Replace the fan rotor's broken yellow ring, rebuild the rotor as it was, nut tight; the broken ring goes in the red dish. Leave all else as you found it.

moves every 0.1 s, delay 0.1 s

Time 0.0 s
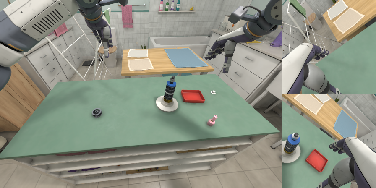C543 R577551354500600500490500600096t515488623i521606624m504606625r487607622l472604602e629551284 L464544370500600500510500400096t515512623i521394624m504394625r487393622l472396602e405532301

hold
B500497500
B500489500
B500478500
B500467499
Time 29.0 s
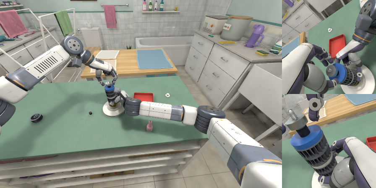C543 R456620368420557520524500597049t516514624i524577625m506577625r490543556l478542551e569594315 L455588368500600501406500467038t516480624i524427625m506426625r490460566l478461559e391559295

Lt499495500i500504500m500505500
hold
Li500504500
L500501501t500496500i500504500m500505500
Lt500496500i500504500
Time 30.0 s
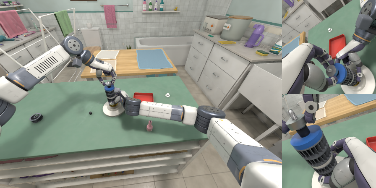C543 R456620368420557520524500597049t516514624i524577625m506577625r490543556l478542551e569594315 L455588368500600501406500467024t515474624i524434625m506435625r490460566l478461559e391559295

Lt501484496i499507499m500506498
L500500500t501483495i499508498m500507497r500500497
L500500499500497500500r500500497l501500498
L500500500500482500500l501499498
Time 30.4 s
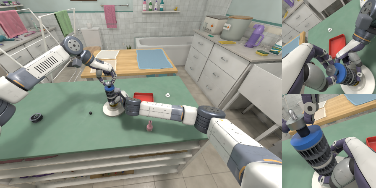C543 R456620368420557520524500597049t516514624i524577625m506577625r490543556l478542551e569594315 L455588368500600500406500467022t515472624i524434625m506435625r490460563l479461556e391559295

L500500500500465500500t502483495r500500497l500499498
L499500500500453500500e482486485
L500500500500449500500r500499497l500500498
Re500500500 L500500500500446500500t505484496i498508498l500499498e497494498
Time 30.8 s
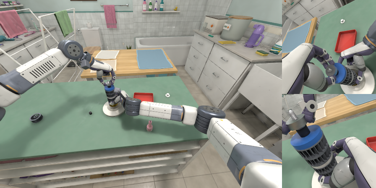C543 R456620368420557520524500597049t516514624i524577625m506577625r490543556l478542551e569594315 L455588368500600500424500435021t513471624i525435625m506435624r490460559l479460554e386557291

L500500500500443499500t505483495i498509498m499508498r500499498
L500500501500441499500t505480494i498510497m499509497l500499499
L501500501500441500500t504478492i498512496m500510496r499499499l500499499
L501501501500441500500t504476492m500510496e534485526
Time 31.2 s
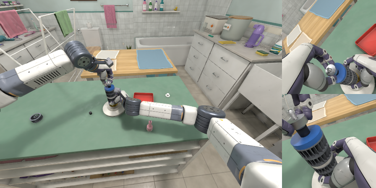C543 R456620368420557520524500597049t516514624i524577625m506577625r490543556l478542551e569594315 L455588368500600500497500400021t515471624i524435625m506436625r490459557l478459552e390554295

L501501501500441500500r500499499
L500500501499444500500r500499499e543487527
L500501501499448501500e542481523
L500500501499464501500e530478514
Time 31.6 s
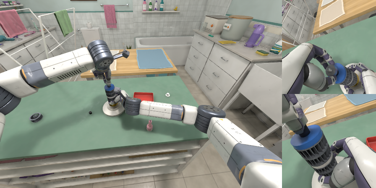C543 R456619368420557520524500597049t516514624i524577625m506577625r490543556l478542551e569594315 L455587368501600501559500419020t514471624i525435625m506436624r490458556l478458551e400550302

hold
L499500501499495500500
Lt505478492m500509496
Lt505477492
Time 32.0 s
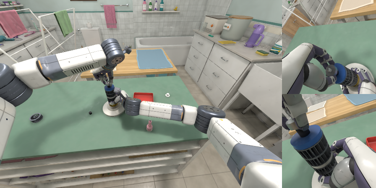C543 R456620368420557520524500597049t516514624i524577625m506577625r490543556l478542551e569594315 L455587368500600501581501441020t514471624i525435625m506437624r490457556l478458551e407545305

Lt503486496i498506498m500505498
L500500501499498500500t500498500i500501500m500501500
L500500501499497500500t500502500i500498500m500498500e502495500
Lt500503500i500496500m500496500e502494500
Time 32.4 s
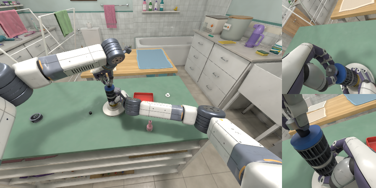C543 R456620368420557520524500597049t516514624i524577625m506577625r490543556l478542551e569594315 L455587368500600500582500443022t514473624i525435625m506436625r490457556l478458551e408544306

L500501500500499500500t500508500i500492500m500492500r500501501l500501501
Lt501521499i500480500m500478500r500503503l500500503
L500501500500506500500t501519500r500502506l500501504e495496497
L500500501500522500500t501513500i499488500r500501504l501503504
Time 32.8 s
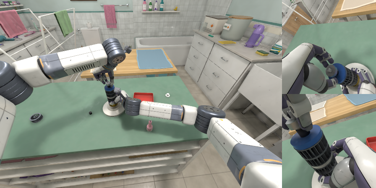C543 R456620368420557520524500597049t516514624i524577625m506577625r490543556l478542551e569594315 L455588368500600500583500444041t514482624i525425625m506426625r490459557l478459552e408544305

L500500501500539500500t500504500m501496500r500500503l501502505e469496483
Rt499523496 L499500500500550500500r500500502
L499500499500553500500r500500502
L499501500500552499500r500500502l500500502
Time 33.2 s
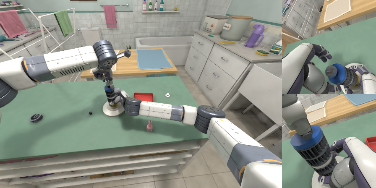C543 R456620368420557520524500597049t516514624i524577625m506577625r490543556l478542551e569594315 L455588368499600500553500415066t515494624i524413625m506412625r490460562l479461558e399543300

L499501501500543499500r500500502
L496501503500525499500r500500502
L492501507500510500500r500500502
L485502512
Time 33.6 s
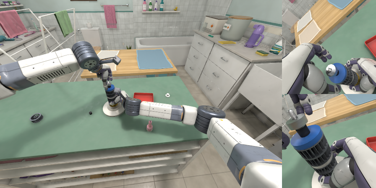C543 R456620368420557520524500597049t516514624i524577625m506577625r490543556l478542551e569594315 L455588368500600500500500400066t515494624i524413625m507412625r490460565l478461560e388547293

L485504513
L495505510
L509505506
L516503506
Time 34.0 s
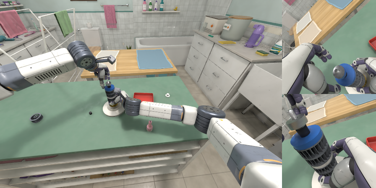C543 R456620368420557520524500597049t516513624i524577625m506577625r490543556l478542551e569594315 L450589372500600500499500400066t515494624i524413625m507412625r490460566l478461560e388548292

L516502507
L515500507
L515500508
L513500511t504496501
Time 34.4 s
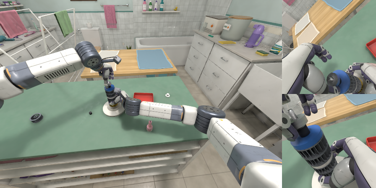C543 R456620368420557520524500597049t516514624i524577625m506577625r490543556l478542551e569594315 L456590374500600500499500400069t512497624i524413625m507412625r490460566l478461560e392548296

L508500515t504494501
L501500517t503491501
L494500517t501490500
L488500513t498490500
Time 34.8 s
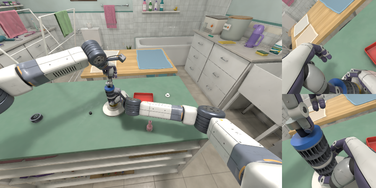C543 R456620368420557520524500597049t516514624i524577625m506577625r490543556l478542551e569594315 L459590379500600500499500400071t518499624i524413625m507412625r490460566l478461560e396548299

L483500508t495492500
L480500502t492495500
L480501496t490500500
L484502489t489505500e485500489
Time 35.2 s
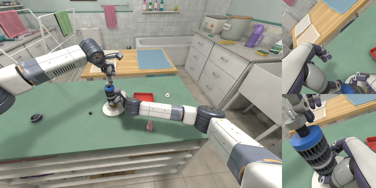C543 R456620368420557520524500597049t516513624i524577625m506577625r490543556l478542551e568594314 L454589382500600500499500400055t521483624i524413625m507412625r490460566l478461560e394549298

L490502484t491510500e486497489
L499501483t495513500
L506501485t499513499
L511501488t501510499
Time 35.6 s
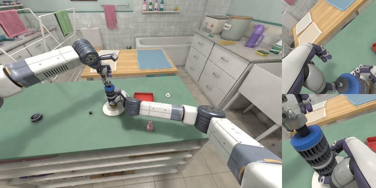C543 R457620368420557520524500597049t516513624i524577625m506577625r490543556l478542551e569594315 L451589377500600500499500400061t510489624i524413625m507412625r490460566l478461560e391548295

L513500494t504506500
L515500499t505503500
L514500506t505498501
L512500511t505495501
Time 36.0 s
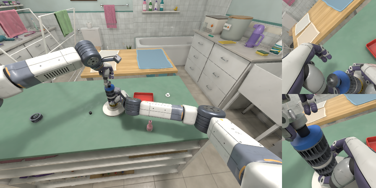C543 R456620368420557520524500597049t516513624i524577625m506577625r490543556l478542551e569594315 L456589374500600500499500400072t510500623i524413625m507412625r490460566l478461560e392547296

L507500515t504494501
L501500517t503491501
L494501516t501490501
L488501513t498489500
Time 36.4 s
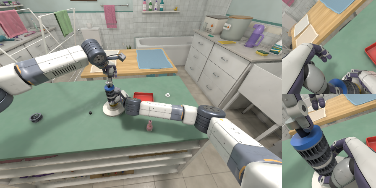C543 R456620368420557520524500597049t516513624i524577625m506577625r490543556l478542551e569594315 L459589379500600500499500400072t518500624i524413625m507412625r490460566l478461560e396548299

L483501508t495491500
L480501503t492494500
L480501496t490499500
L483502490t489504500
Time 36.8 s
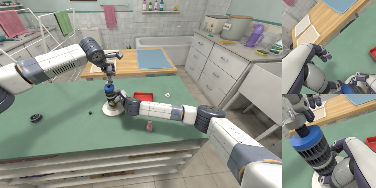C543 R456620368420557520524500597049t516513624i524577625m506577625r490543556l478542551e568594315 L455588382500600500499500400058t522486624i524413625m507412625r490460566l478461560e395548299

L489502485t491509499
L497502483t495513499e488499491
L505501484t499513499e493496494
L511500488t501511500
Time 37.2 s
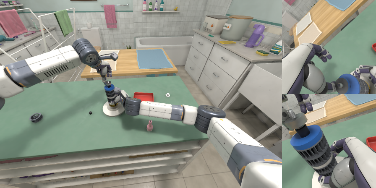C543 R456620368420557520524500597049t516513624i524577625m506577625r490543556l478542551e569594315 L451589378500600500499500400059t510487624i524413625m507412625r490460566l478461560e391549295

L514500493t503507500
L515500500t505503501
L514500506t505500501
L512500511t506497501
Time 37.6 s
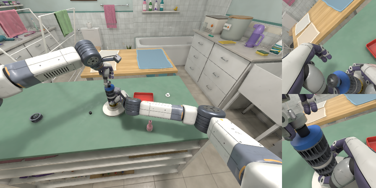C543 R456620368420557520524500597049t516513624i524577625m506577625r490543556l478542551e569594315 L456589374500600500499500400072t510500623i524413625m507412625r490460566l478461560e392547296

L507500515t505494501
L501501516t503492501
L494501516t501490501
L488501514t498489500
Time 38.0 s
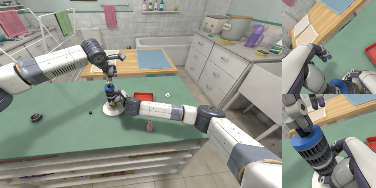C543 R456620368420557520524500597049t516513624i524577625m506577625r490543556l478542551e569594315 L459588379500600500499500400074t518502624i524413625m507412625r490460566l478461560e396547299

L483501509t496489500
L480501503t492492500
L479502496t490497500
L483503490t488503500
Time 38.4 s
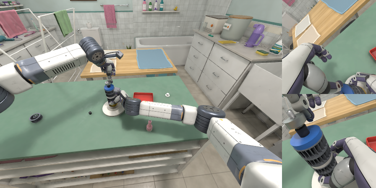C543 R456620368420557520524500597049t516513624i524577625m506577625r490543556l478542551e568594315 L455588382500600500499500400059t523487624i524413625m507412625r490460566l478461560e395548299

L489503485t490508500
L498502483t494511500
L505501484t499512499e493496494
L511501488t502510499
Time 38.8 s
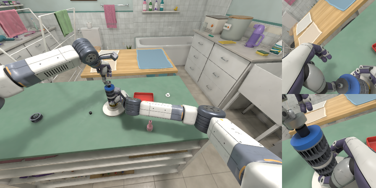C543 R457620368420557520524500597049t516513624i524577625m506577625r490543556l478542551e569594315 L452589377500600500499500400061t509489624i524413625m507412625r490460566l478461560e391548295

L512500491t504507500
L510501489t506504500
L501500490t506501501
L489500495t503497500
